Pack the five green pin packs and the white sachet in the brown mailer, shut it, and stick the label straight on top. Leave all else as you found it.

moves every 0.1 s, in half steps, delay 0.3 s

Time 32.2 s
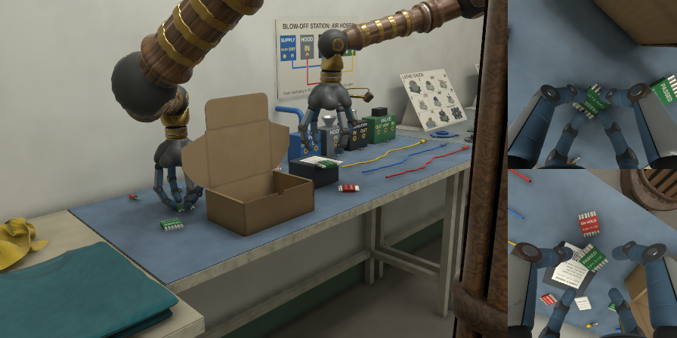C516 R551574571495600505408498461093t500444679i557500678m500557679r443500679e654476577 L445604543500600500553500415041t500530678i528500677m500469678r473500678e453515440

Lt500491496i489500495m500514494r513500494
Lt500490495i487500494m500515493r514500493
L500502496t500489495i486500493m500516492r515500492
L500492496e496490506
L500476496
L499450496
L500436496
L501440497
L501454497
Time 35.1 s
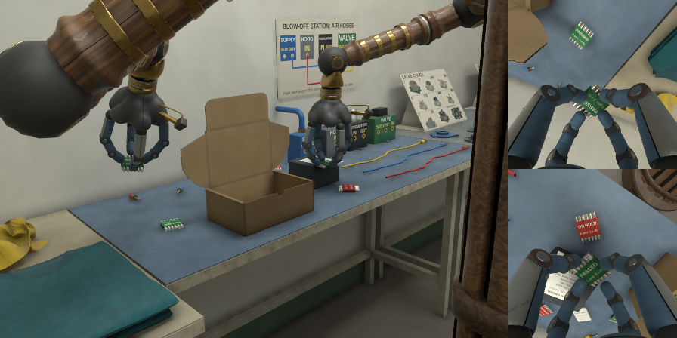C516 R550585571495600506408498460045t500465678i529500678m500530678r472499678e653483575 L432559498470590531521538410041t500530678i528500677m500469678r473500678e439509373

Rt500503499i494501498m500491496r509501496 L603510499493526498500e495504527
Ri493501497m500490496r511501495 L602516515492524497500e494508547
Rt500505498i492501496m500488495r512501494 L599522529486522492500e493510576
Ri491501496r513501494 L593526537480520486500e492510597
Rt500506497i489501495m500486494r514501493 L587530548476514483500e499514614
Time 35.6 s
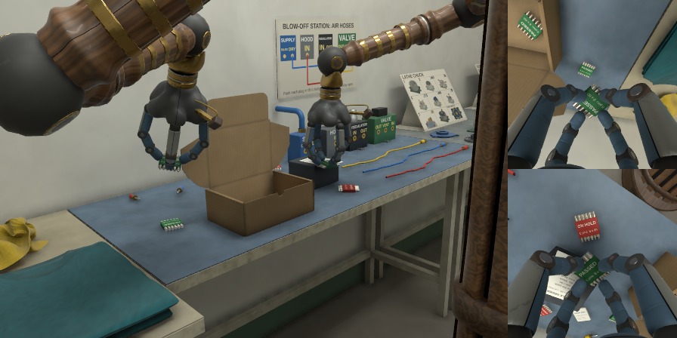C516 R550585571495600506408498460042t500468677i527499677m500529678r473499678e652483575 L456560494476592532501533406041t500530678i528500677m500469678r473500678e439509375

R504502500t500507497i488501494m500485493r515501492 L581534555476508481500e510516622
R504492499t500508497i487501494m500484493r516501492 L576538559474504482500e520516625
R504476499 L567544562475502486500e527516622
R501452497 L556554558479500489500e532516606
R501436497 L541564546485500493500e533516580
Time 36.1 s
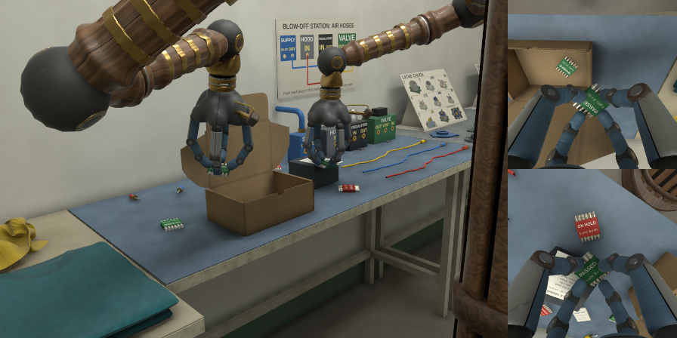C516 R550585571496600505408498460042t500468677i527499677m500529678r473499678e653482575 L480569506493599515491514401041t500530678i528500677m500469678r473500678e441513406

R500438496 L520574524492500497500e529520538
R498452494 L504578505e522526502
R499474496 L496566495e515522490
L498552494e512518491
R499498498 L499540498e509512495
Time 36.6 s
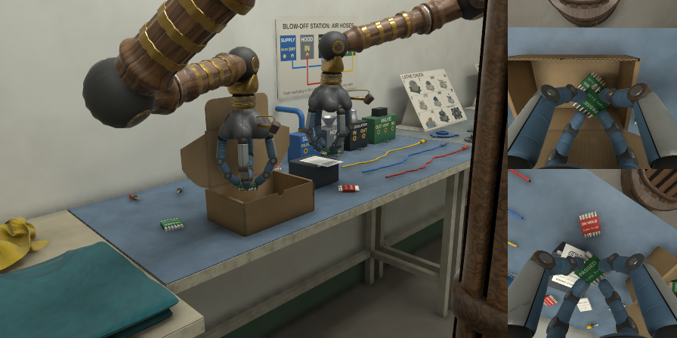C516 R551572571495600506408498460041t500468678i528499677m500528678r473499678e654475577 L492587518500600498491498400041t500530678i528500677m500469678r473500678e449519423

L499530498
L499514498
hold
hold
hold
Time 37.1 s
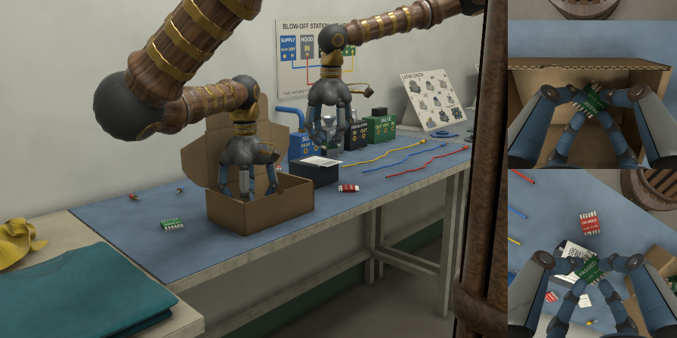C516 R551570571496600505408498460041t500468678i528499677m500528678r473499678e654474577 L492600518500600499491499400041t500530678i528500677m500469678r473500678e451522422

R486498480505492502500 Lm500516493
R472498461511482506500 Lt500498498i496500497m500507496r505500496
R466498451517478511500 Lt500514500i515500500m500488500r486500500
R466500451520476514500 Lt500521501i528499502m500476501r472500501
R468502450520474512500 L500486496t500525501i528499502m500474502r471499502
R468500450517472511500 L501470497
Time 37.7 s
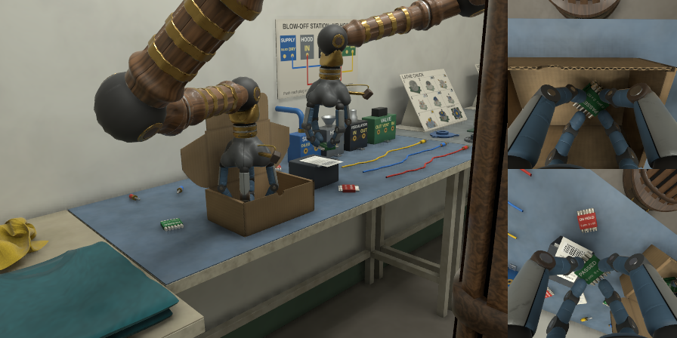C516 R546571565490599512413497450041t500467678i528499677m500528678r473499678e651476578 L492600518500600500491500400043t500532677i529501676m500469677r472501677e451522422

R466500449513468506500 L499452498t500507500i507500500
R463500448509466501500e447494512 L499438496
R460498451506466498500e439484515 L496424491504502500500
R459498454505466496500 L490416480508506503500
R458502456505466496500 L475434458515510507500e466476444
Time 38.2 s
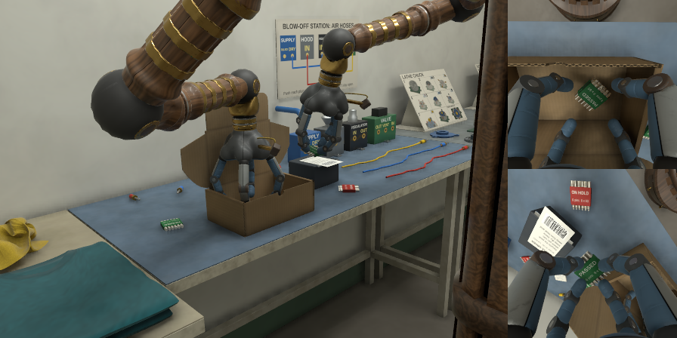C516 R537571554478595521429499430041t500467678i528499677m500528678r473499678e642477579 L492592518500600500491500400093t500557679i556500679m500444679r443500679e449519422

R456506457502466495500 L457460439523514510500e463480403
R455506460502466493500 L450480436525516514500e470484387
R454508464500468489500 L447488441524516519500e478482391
R455512472495472482500 L446494448522516519500e482476398
R456512474490474480500 L441496452519518521500e485468405
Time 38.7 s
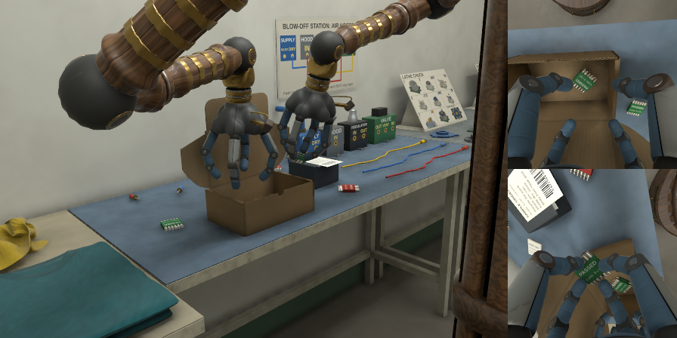C516 R523573541476596517459506409041t500467678i528499677m500528678r473499678e624474582 L483575507492598517480515403094t500557679i556500679m500443679r443500679e440514403

R457512476487476477500 L431500454509520522500e480454420
R458516475487478477500 L423500455502522523500e476442436
R461530476490480480500 L414502460495522519500
R469546480492484486500 L408504467489524517500
R483564489495490493500 L405508476487524516500
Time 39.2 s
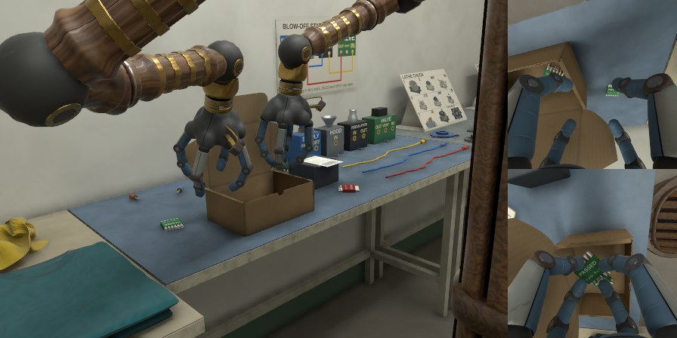C516 R512577534491599505481504402041t500467678i528500677m500528678r473499678e600470580 L467574496479592533461523411094t500557679i556500679m500443679r443500679e435503377

R497576497e480546482 L403510488487524516500
R504568500e488540485 L405512504486526514500
R506552500e493532488 L411516519486524508500
R504540500 L431522539482522498500
R503530501 L455524556479520489500
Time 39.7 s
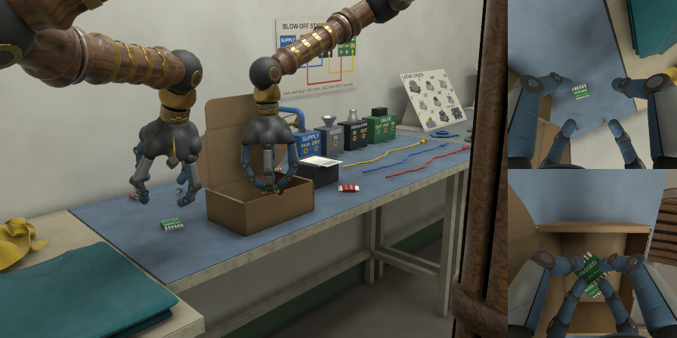C516 R506593530500600500492500400041t500467678i528500677m500528678r473499678e590480575 L440577489472591529438506421094t500557679i556500679m500443679r443500679e428485373

R503516501 L486522563476518483500
L512520564478516481500
L532522561478514481500
L542524553478514481500e512510609
L542528542484512485500e516516592
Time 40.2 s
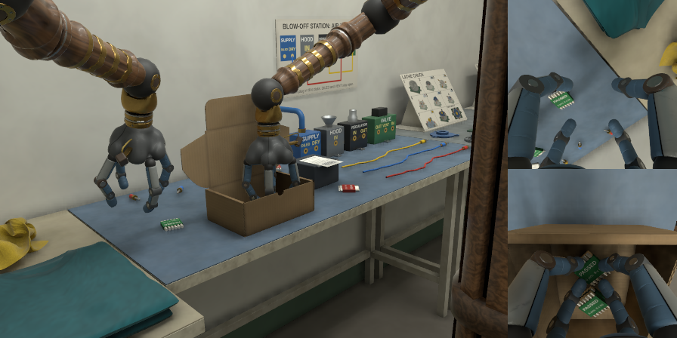C516 R506602530500600500492500400041t500467678i528500677m500528678r473499678e589484573 L427585504487598514423499437094t500557679i556500679m500443679r443500679e423477397

L534528532488510490500
L521518516
L510504503499502498500
hold
L501498497
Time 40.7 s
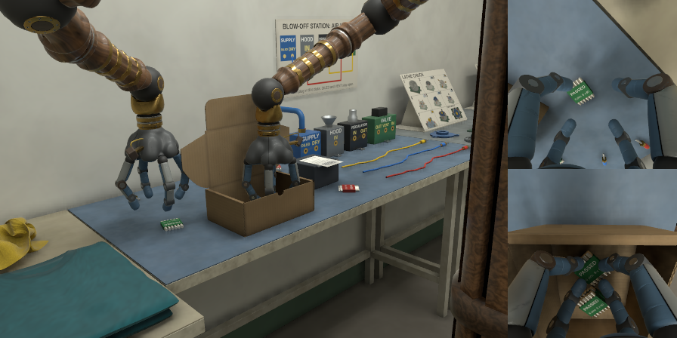C516 R507602530500600500492500400041t500467678i528500677m500528678r473499678e590484573 L436592514500600500417500445094t500557679i556500679m500443679r443500679e427480418

hold
hold
R504500500
R505500502 L503498501
hold
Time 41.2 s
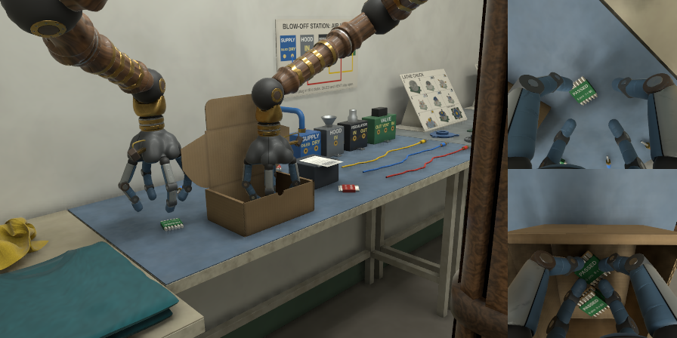C516 R507602530500600500491500400041t500467678i528500677m500528678r473499678e590484573 L437592514501600500416501445094t500557679i556500679m500443679r443500679e427481417

hold
hold
Rt500506497i490500495m500488494r512501494 L501526497
Rt500494499i505500499m500504498r496501498 L503552497
Rt500481501i523500502m500522501r477501501 L503556497
R502496499t500476501i529501502m500528501r471501501 L499544498e513524517
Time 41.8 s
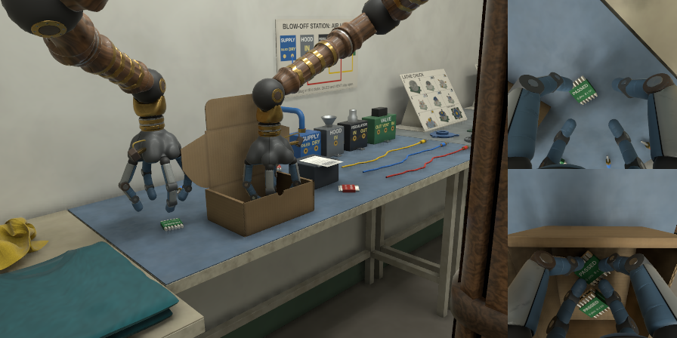C516 R507602531500600500491500400041t500467678i528500677m500528678r473499678e590484573 L437593514500600500417501445094t500557679i556500679m500443679r443500679e427482418

R502484499r475500502 L489526494
R502468499t500492500 L478508487
R504450499 L470498484
R504434499t500499501e501458513 L468498484
R504414499502500499500 L471500485m500502500
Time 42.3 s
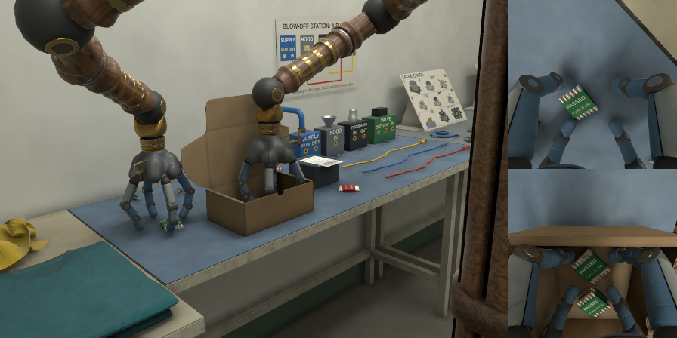C516 R507599531499600500491500400092t500444678i556500679m500555679r445500679e591482574 L434605512501600500416501445095t500557679i556500679m500441679r443500679e429488418

R510400503503500503500 L473496487m500503500
R530402512506500510500 L483486489
R551410521508500516500 L494474496
R562420534512500521500e594440526 L507466502
R568428545517500523500e604442520 L511462502499506503500m499500500e495478508
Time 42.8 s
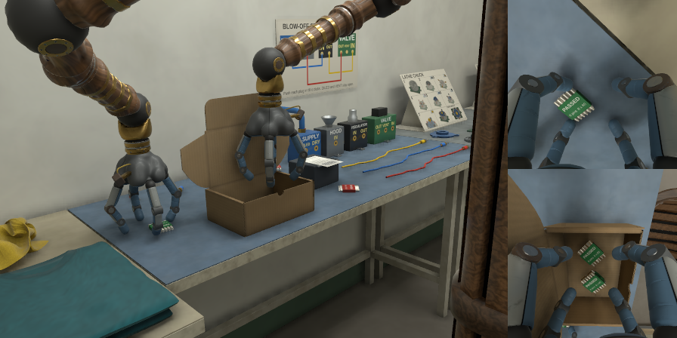C516 R508578531497600502491502400094t500443679i557500679m500556679r444500679e597468579 L426604509501600500417501445095t500557679i557500679m500442679r443500679e428487414

R566434556521494522500 L507472497498516501500m500499500e495478504
R559438565524486519500 L502482493500526500500e496486506
R548446574526482512500 L496488489500532500500e496490501
R536450583526480505500 L496488489500534500500e497488497
R518458592520478497500 L498490490500534500500e497490499
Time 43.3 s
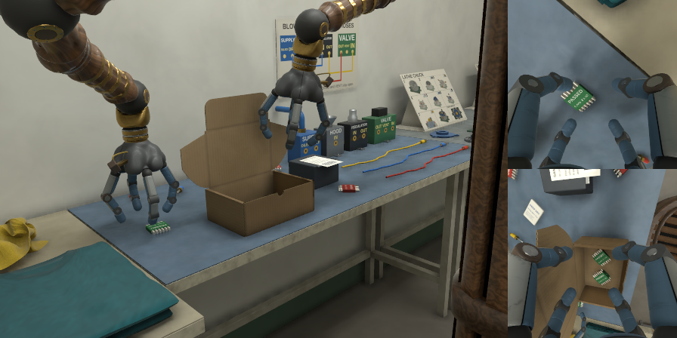C516 R524557544476596517493516402094t500443679i557500679m500556679r444500679e626452584 L427597508500600500412500452093t500557679i557500679m500444679r443500679e426481413

R503466597516476492500 L501488491500534500500e497490499
R481476597514474491500 L505488492500534500500e497488503
R465488593513472489500 L509488495500536500500
R446502583514472491500 L509490496500536500500
R430514569512472493500 L512492498500534500500
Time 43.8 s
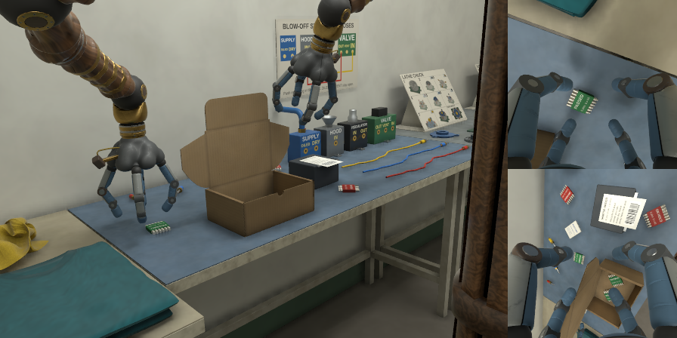C516 R528545572471591530517536408094t500443679i557500679m500556679r444500679e636433582 L427594506500600500401500486094t500557679i557500679m500443679r443500679e425477412

R419528550510472494500 L513494499500534500500
R413540531509474495500 L513496499500534500500
R412550510503474492500 L513496501500534500500
R414556494498476488500 L515496501500536500500e501492519
R421562477492478484500 L515498501500536500500
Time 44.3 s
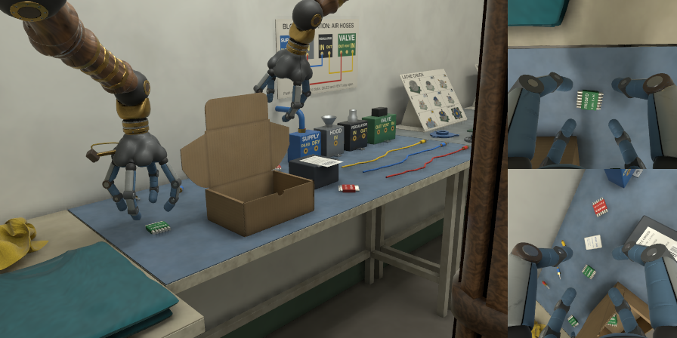C516 R511550589470590531541541419094t500443679i557500679m500556679r444500679e618433583 L429592506500600500402500517094t500557679i557500679m500443679r443500679e424475412

R429568465486482480500 L514498503499534498500
R439574457481490477500e394566474 L516498502499532498500
R445578452478496476500e393580466 L516498502500532500500
R459582454479500478500e404590462 L514500503501528502500
R471584458481500479500e420592458 L514502503500522500500
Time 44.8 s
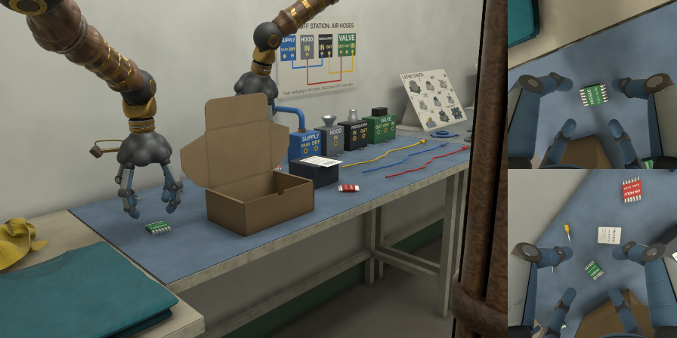C516 R489567585480596518563527427094t500443679i557500679m500556679r444500679e590446579 L433592507500600500413500549094t500557679i557500679m500443679r443500679e424473414

R485574472488500485500e441580463 L511498502500512500500
R495562482494500490500e460564468 L506498500
R502532493e473538480
R503508497
hold
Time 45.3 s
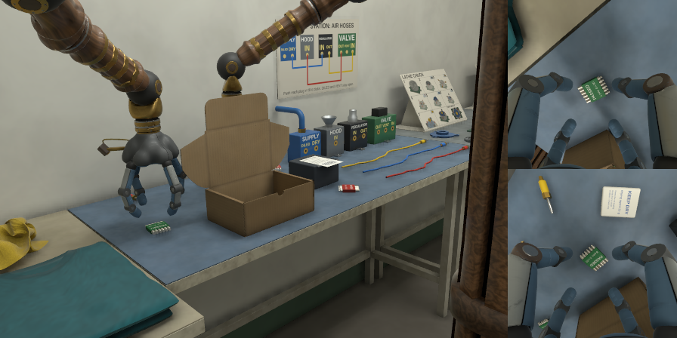C516 R480590574499600500566501425094t500443679i557500679m500556679r444500679e571467570 L435592508500600500425500566094t500557679i557500679m500443679r443500679e424472416

hold
hold
hold
R502520499t500507500i494500500m500495500r506500500 L497494499504492505500
R503542501t500512500i489500500m500489500r512500500 L493490498507484512500
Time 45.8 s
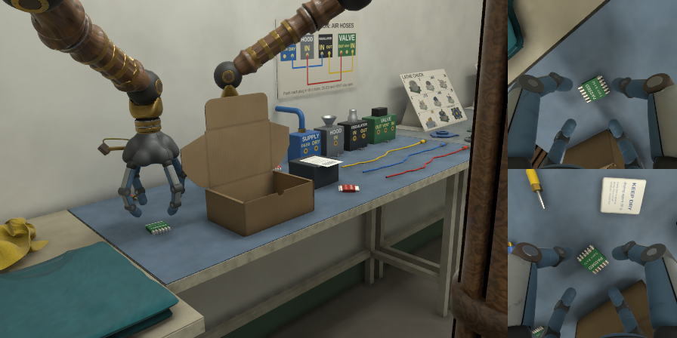C516 R480592574500600500566500425094t500443679i557500679m500556679r444500679e570468569 L436592507500600500424500565094t500557679i557500679m500443679r443500679e424472416

R504552499t500513500i488500500m500489501r513500500 L489490498511480517500
R504546500t500513500i488500500m500488501r513500500e484538480 L490490497512478519500
R504532499500502500500t500513500i488500500m500488500r513500500 L490490497511478517500
R502514499t500513500i488500500m500486500r513500500 L492490497509482514500
R504504499t500513499i487500499m500486499r513500499 L497494497507492506500
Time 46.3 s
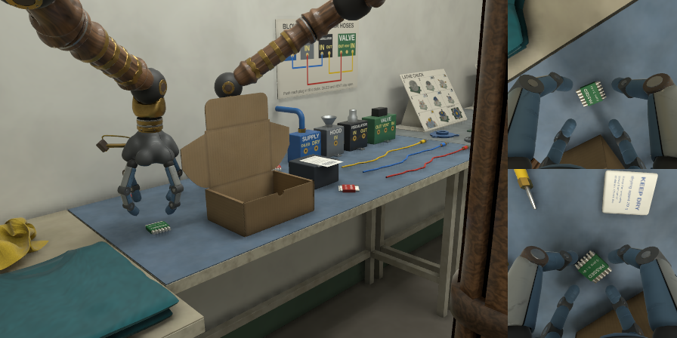C516 R480603574500600500566500425068t500457679i545500679m500545679r456500679e568475566 L432591507488599506416487553094t500557679i557500679m500443679r443500679e423471412

Rt500501499i487500499m500499499r513500499
R504502499i488500500r508500500
Rt500508497i499500499m499490497r504500498
Rt500511497i495500496m499486496r507500495
Ri495500496r508500495
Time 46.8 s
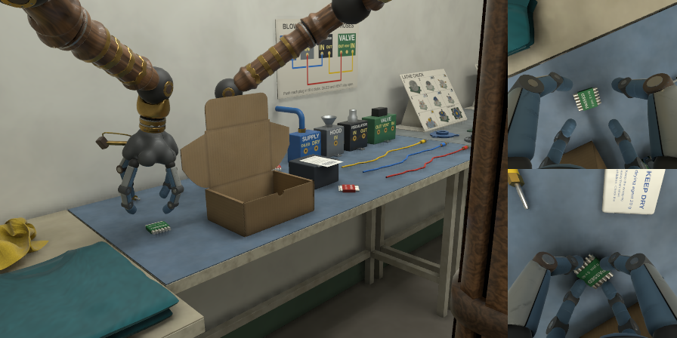C516 R480604574500600500565500424054t500465680i530500680m501538680r470500680e568477565 L431589507482598510414479546094t500557679i557500679m500443679r443500679e423471410

Ri495500497
Rt500505498i495500497m500490496r506500497
Rt500506498i494500497m500489496r507500497
Rt500507497i493500496m500487495r508500496
Ri492500497m500486495r510500496
Rt500508496i490500496m500485494r511500495
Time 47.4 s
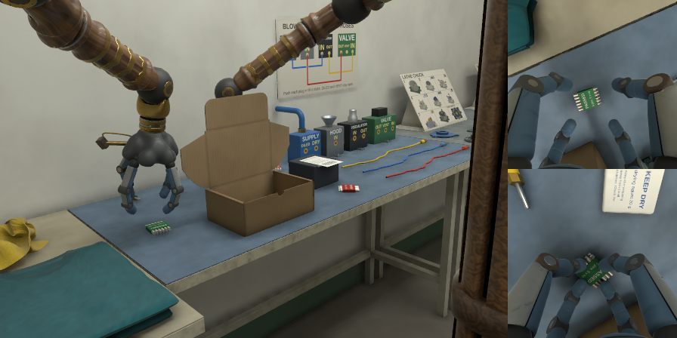C516 R480604574500600500565500424041t500472678i528500677m500533679r473500678e568476565 L431589507482598510414480546094t500557679i557500679m500443679r443500679e423471410

Rt500509496i489500495m500484493r512500494
Rt500510496i488500495m500483493r513500494
Rt500511495i487500494m500481492r514500493
R504504499i486500493r515500492
R504492499
R504476499
R502452499
R502436499e504462511
R504438500e502462510
R504452500
R502474499
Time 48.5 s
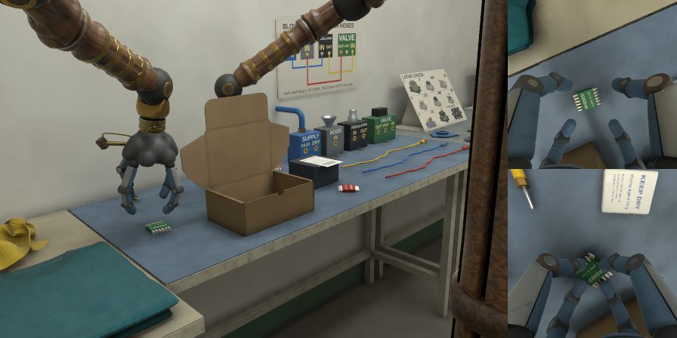C516 R480597574500600500565500424041t500472678i528500677m500533679r473500678e570470568 L431590508482598510414480546094t500557679i557500679m500443679r443500679e423471410

hold
hold
hold
hold
hold
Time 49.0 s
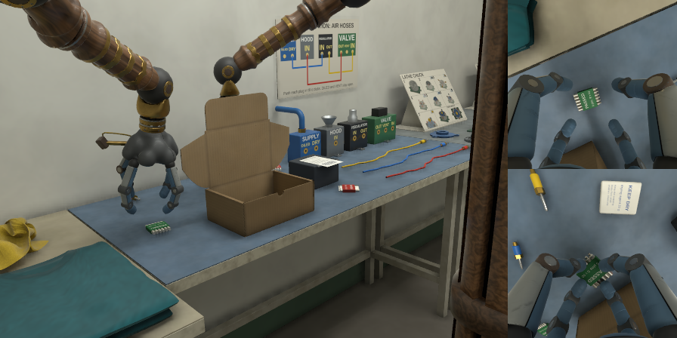C516 R480589574500600500565500424041t500472678i528500677m500533679r473500678e571466570 L431589507482598510414480546094t500557679i557500679m500443679r443500679e423471410

R504496499 L504498499
L504498499
L504498499
R504498499
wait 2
R522482517504500505500 L504524499e506516515
R545466539509500512500 L502552499e510532522
R568460553513500518500 L503556501
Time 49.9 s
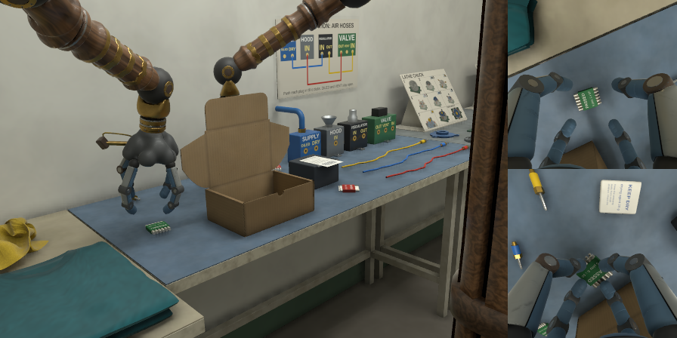C516 R480589574500600500565500424041t500472678i528500677m500533679r473500678e571466570 L431589507482598510414480546094t500557679i557500679m500443679r443500679e423471410

R580462557519500521500e597448542 L502544506
R590462556523500521500e599440535 L497524514501498502500
R593462548526500522500e601448528 L485506523
R595464536523502521500e602458521 L483498528
R598466527521506516500e602474515 L485496527
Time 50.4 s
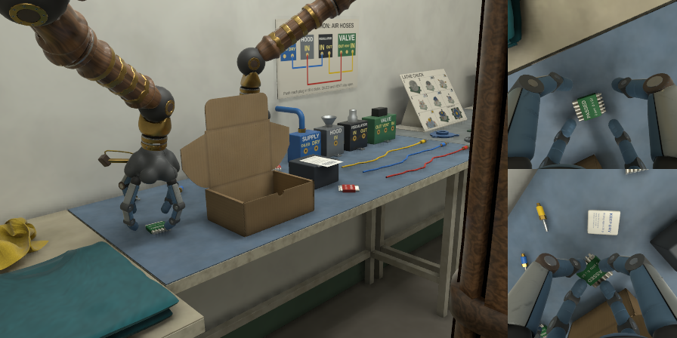C516 R495581587486598513564519426041t500472678i528500677m500533679r473500678e595451580 L431602508482598510413480546094t500557679i557500679m500443679r443500679e425479414

R599464518514512510500 L489488517m499502500
R600464503507516506500 L495476508
R595464481500520504500 L503466497500502500500
R588468456495522504500 L508462488497506497500
R570474431493522505500 L506470489493514492500
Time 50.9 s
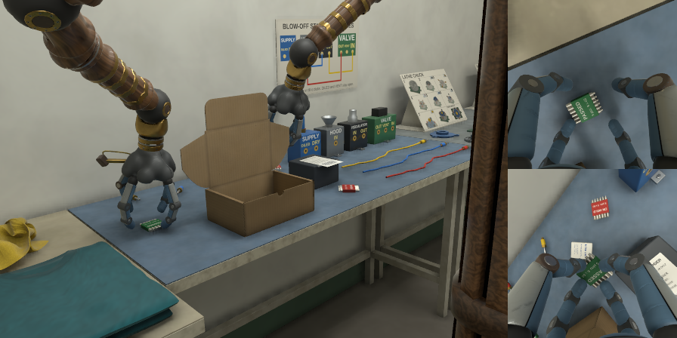C516 R521571595473591532555542427041t500472678i528500677m500533679r473500678e625442584 L427600514482598509413479545094t500557679i557500679m500443679r443500679e426478418

R547480411492522507500 L504484494491522488500
R522488400488522509500 L499492498488526485500
R500496393486522509500 L502492499487526483500
R479500395485522510500 L504492499490524485500e505496518
R465504398482522509500 L506494498493518488500e505498518
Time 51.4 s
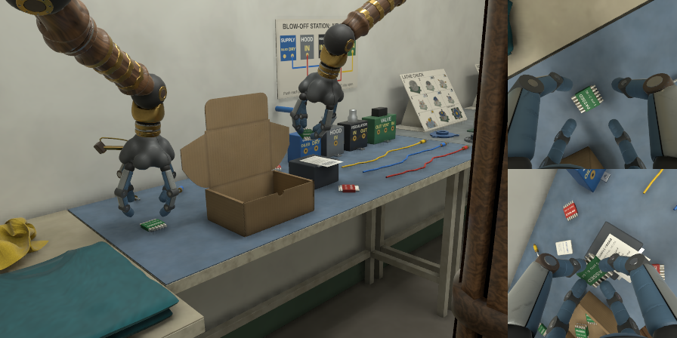C516 R540563576473591532533540415041t500472678i528500677m500533679r473500678e642444583 L428593513491599505420490559093t500557679i557500679m500444679r443500679e425473418

R455508406477522500500 L503496497497510493500
R446510414474522493500
R439512425474522488500
R433516431475520484500
R429524437476518481500e384536489
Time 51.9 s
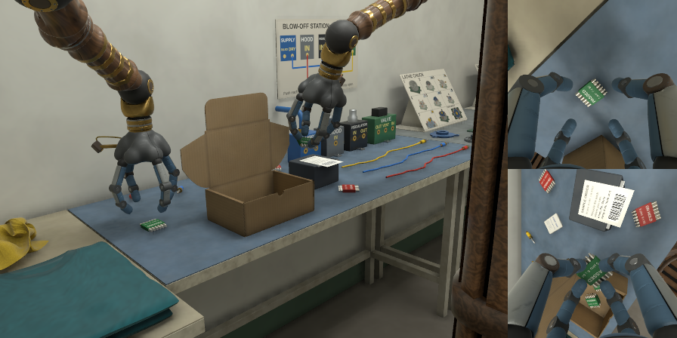C516 R532565551475594522514526404041t500472678i528500678m500533679r473500678e630460584 L429592513501600500429500570093t500557679i557500679m500444679r443500679e425472420

R425534443480518480500e381540481
R432552455485518482500e391552471
R445568468488516485500e411556468
R470580484495508491500
R494582496499502498500
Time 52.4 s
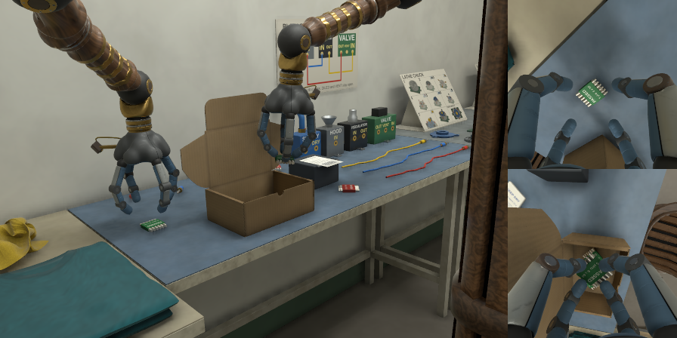C516 R513573534494600504497504400041t500472678i528500677m500533679r473500678e600471580 L429592513501600500429500570093t500557679i557500679m500444679r443500679e425472420

R504570500
R505556502
R504542500
R503530501
R502514499e497506497
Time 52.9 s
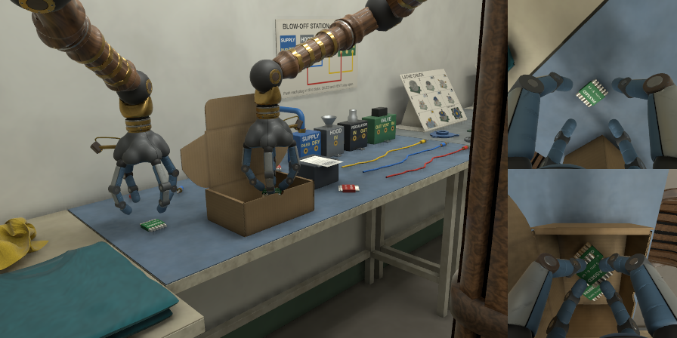C516 R507594530501600500491500400041t500472678i528500677m500533679r473500678e593485574 L429592513501600500429500570093t500557679i557500679m500444679r443500679e425472420

Re496498500
hold
hold
Rr514500493 L504520499501504502500t500497500i497500500m500503500r502500500
Rt500500498i498500497m500493495r503500497 L506542498501508502500t500492500i492500500m500509500r508500500
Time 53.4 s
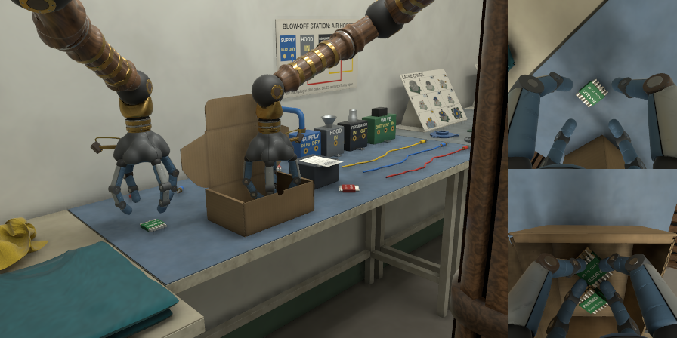C516 R507600530500600500491500400041t500472678i528500677m500533679r473500678e592487573 L429592513501600500429500570093t500557679i557500679m500444679r443500679e425472420

R502500499t500480501i519500501m500514500r480500501 L507550497500510500500t500488500i488500500m500512500r512500500
R502496499t500468501i534500502m500530501r465501502 L506544498500508500500t500488500i488500500m500513500r511500500
R502484499t500469501i533500503m500532502r465501502 L504530499t500488500i488500500m500513500r512500500
R502470499 L504516499t500488500i488500500m500513500r512500500
R504450499 Lt500488500i488500500m500513500r512500500e504504511
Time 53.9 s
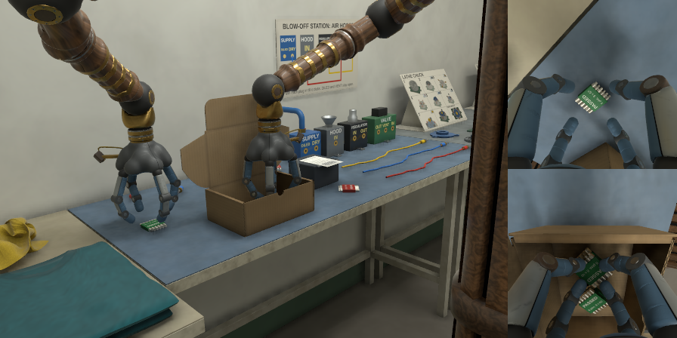C516 R507600530500600500491500400056t500461679i536500677m500537678r465499678e592487573 L430601512501600500433500574074t500547679i548500679m500453679r451500679e427479422

R504432500t500498500 Lt500488500i488500500m500502500r512500500
R513418506501504504500 L502500499t500501499i487500500m500500499r512500500
R528418513503510507500e543454524 Lt500496498i494500500m500507498r501500500
R554438529508516514500e576462526 Lt500491496i496500497m500516495r506501496
R573466541510522520500e607484521 Li495500495r507501495
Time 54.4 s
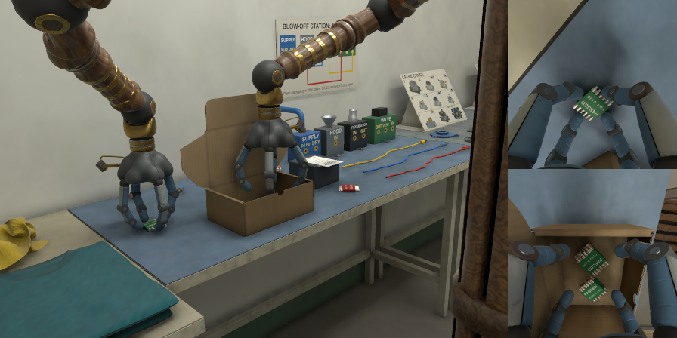C516 R508587531499600501491501400107t500437679i563500679m500564679r436500679e596479577 L430604512500600500434500575053t500534681i531500679m500462681r467499680e428480422

R577486545512526521500
R574492547512526521500 Li497499498r505500498
R567496547512524521500 Li498500499m500511496
R562496549514526520500 Lt500496498i497500498m500509496r505499498
R560498552513528518500 Lt500495498i495500498m500511496r506500498
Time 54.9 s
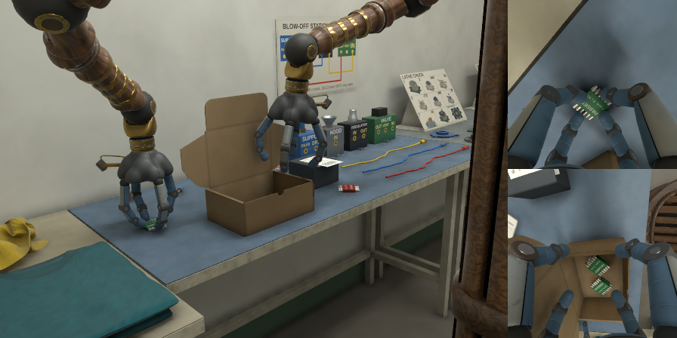C516 R523575541484598511471507404108t500437679i563500679m500564679r436500679e624474582 L430604512500600500434500575042t500529678i526500677m500467679r471501677e428479422

R558498557510530515500 Lt500494497m500512495r507500497
R555496567506532510500 Lt500493497i493500497m500513495r508500497
R550498575503534507500 Li492500496m500514494r510500496
R536498583498536507500e552500484 Lt500492496i491500495m500516493r511500495
R522496586496536506500 L501504497t500491496i490500495m500517493r512500495
